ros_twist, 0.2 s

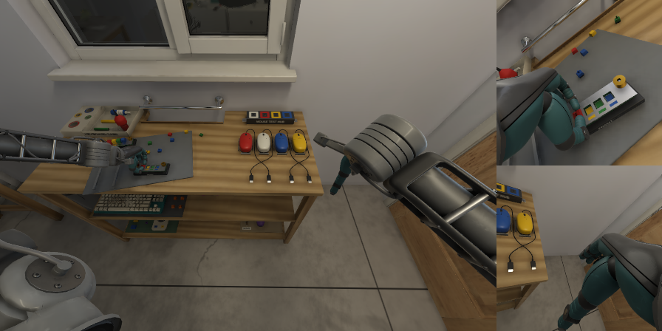R 579 41 236, 0 0 -100, 100 0 0, 96, tips 15 -12 123, 21 106 124, 4 106 125, -13 107 122. L 280 663 24, -1 -2 -100, -76 -64 2, 4, tips 18 -32 106, 18 -59 108, 7 -45 63, -10 -43 56. Camera 216 50 625, 46 40 -79, 66 -76 0

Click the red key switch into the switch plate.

right_twist: {linear: {x: 0.000, y: 0.000, z: 0.000}, angular: {x: 0.00, y: 0.00, z: 0.00}}
right_gripper: {position: 0.096}
right_thumb: {thumb_x: 0.000, thumb_y: 0.000, thumb_z: 0.000}
right_index: {index_x: 0.000, index_y: 0.000, index_z: 0.000}
right_middle: {middle_x: 0.000, middle_y: 0.000, middle_z: 0.000}
right_ring: {ring_x: 0.000, ring_y: 0.000, ring_z: 0.000}
left_twist: {linear: {x: 0.011, y: 0.009, z: 0.076}, angular: {x: -0.01, y: 0.01, z: -0.01}}
left_gripper: {position: 0.007}
left_thumb: {thumb_x: 0.000, thumb_y: 0.050, thumb_z: 0.016}
left_index: {index_x: -0.005, index_y: -0.050, index_z: 0.015}
left_middle: {middle_x: 0.000, middle_y: 0.000, middle_z: 0.000}
left_ring: {ring_x: 0.000, ring_y: 0.000, ring_z: 0.000}
